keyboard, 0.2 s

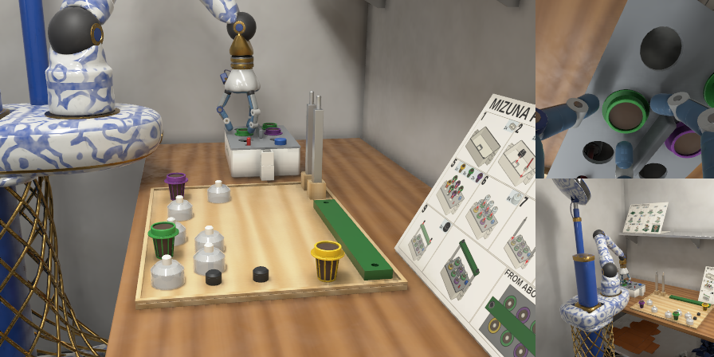R -64 292 1509, 1 100 0, 100 -1 9, 54, tips 0 -35 146, 30 18 147, -31 17 147. Base. Camera 394, 0 28 96, 100 0 0

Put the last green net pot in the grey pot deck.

> a2 r15 s14 z4 thumb 0 -2 0 middle -2 1 0
